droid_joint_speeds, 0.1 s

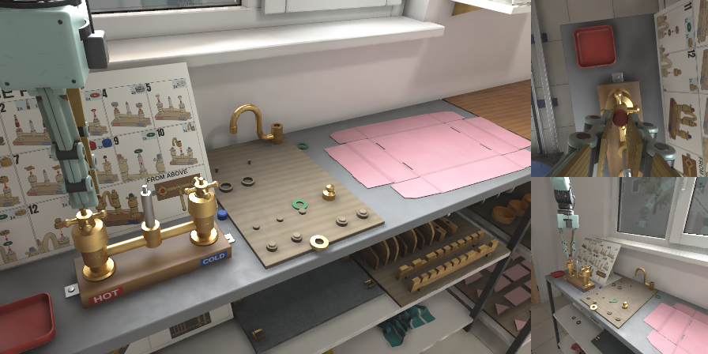R joints -46 49 93 0 38 -29, 612 610 974, 0 0 -100, 97 -26 0, 19. Torso joints 231. Camera 109 617 1303, 71 -42 -56, -48 -87 5

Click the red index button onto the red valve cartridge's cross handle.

[0.00, 0.03, 0.03, 0.00, -0.06, 0.00, 0.94, 0.000]
